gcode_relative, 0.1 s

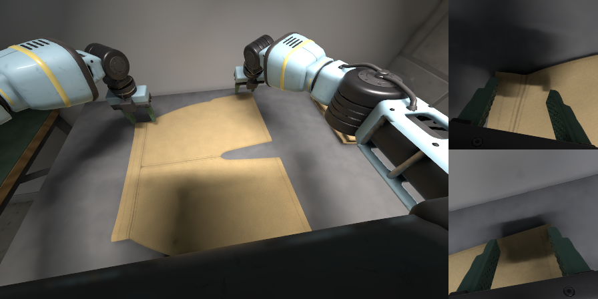R 789 -188 840, 46 1 -89, 0 -100 -1, 60. L 669 213 838, 8 0 -100, 0 -100 0, 60. Base. Head -9 54. Camera 205 -11 1241, 58 -9 -81, -15 -99 0

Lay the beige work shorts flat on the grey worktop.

T1 G91 G1 X0.3 Y-0.3 Z-1.8
T2 G91 G1 X0.0 Y0.0 Z-2.7
